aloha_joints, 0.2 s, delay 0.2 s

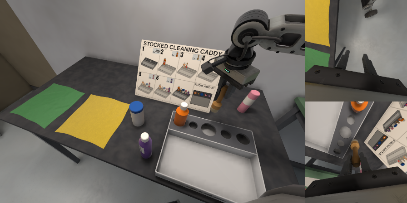R joints 108 68 -106 119 -93 95 -53, 382 -325 217, 4 -20 -98, 98 21 0, 23. L joints 120 96 -110 128 -86 99 -87, 291 380 223, 0 0 -100, -87 50 0, 40. Torso joints 441. Base. Camera 118 -15 513, 67 -13 -73, -19 -98 0
[2.091, 1.675, -1.917, 2.242, -1.502, 1.734, -1.514, 0.36, 1.890, 1.191, -1.844, 2.080, -1.616, 1.660, -0.917, 0.21, 0.441, 0.000, 0.000, 0.000]

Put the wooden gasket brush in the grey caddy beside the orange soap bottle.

[2.093, 1.675, -1.914, 2.243, -1.499, 1.738, -1.513, 0.36, 1.811, 1.004, -1.914, 2.159, -1.654, 1.544, -0.609, 0.15, 0.440, 0.000, 0.000, 0.000]
